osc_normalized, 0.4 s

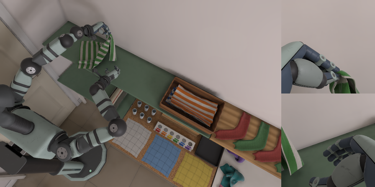R 598 -117 538, 59 63 -50, 74 -68 2, 43, tips 12 12 104, 18 67 105, 4 67 105, -11 68 102. L 732 -24 685, 44 -47 -76, -90 -17 -40, 0, tips 11 -34 105, 18 -40 105, 5 -43 107, -11 -38 102. Base. Camera 160 -536 1431, 39 17 -91, 51 -86 6

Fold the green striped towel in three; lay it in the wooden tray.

[0.035, 0.065, -0.055, 0.052, -0.074, -0.347, -0.09, -0.001, -0.006, 0.000, 0.000, 0.000, 0.000, 0.000, 0.000, 0.000, 0.000, 0.000, 0.000, 0.000, -0.002, 0.000, 0.000, 0.000, 0.000, 1.00, 0.000, 0.000, 0.000, 0.000, 0.000, 0.000, 0.000, 0.000, 0.000, 0.000, 0.000, 0.000, 0.000, 0.000, 0.000]
